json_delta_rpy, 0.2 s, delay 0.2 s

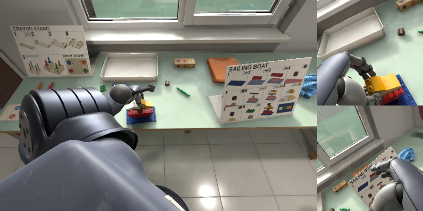R 500 -46 1236, 4 85 -53, 100 -2 3, 96, tips 15 -12 123, 21 106 124, 4 106 125, -13 107 122, -28 104 102. L 321 438 875, 18 -12 -98, -54 -84 1, 32, tips 16 -25 124, 24 -72 125, 7 -72 125, -10 -43 56, -22 -42 51. Base. Head 49 54. Camera 98 54 1454, 38 44 -81, 75 -66 0

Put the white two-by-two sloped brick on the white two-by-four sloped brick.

{"left": {"position": {"x": -9.7, "y": 20.3, "z": 19.5}, "rotation": {"roll": 0.8, "pitch": -1.4, "yaw": 3.0}, "grip": 0.48, "thumb": {"thumb_x": -1.0, "thumb_y": 1.9, "thumb_z": 0.0}, "index": {"index_x": 0.0, "index_y": -1.6, "index_z": 0.0}, "middle": {"middle_x": 0.0, "middle_y": -1.7, "middle_z": 0.1}, "ring": {"ring_x": 0.0, "ring_y": 2.1, "ring_z": 4.7}, "little": {"little_x": -0.1, "little_y": 1.0, "little_z": 0.6}}}
